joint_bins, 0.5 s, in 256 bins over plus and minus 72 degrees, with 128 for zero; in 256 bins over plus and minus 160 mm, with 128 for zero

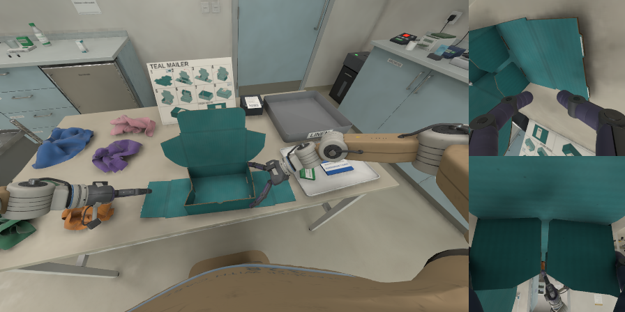R joints 71 47 -102 98 -25 17 -39, 375 -112 41, 3 79 -61, -100 4 0, 126, tips 0 -87 137, 0 80 142. L joints 72 72 -96 113 -29 5 23, 390 248 75, 32 -63 -70, 33 77 -55, 28, tips 0 20 145, 0 -24 147. Torso joints 496. Base. Head -10 50. Camera 96 -13 561, 63 -11 -77, -17 -99 0

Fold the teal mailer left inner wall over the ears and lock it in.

128 128 128 128 128 128 128 255 128 128 128 128 128 128 120 123 126 119 135 130 121 40 128 124 128 128 133 128 128 128 128 128 128 128
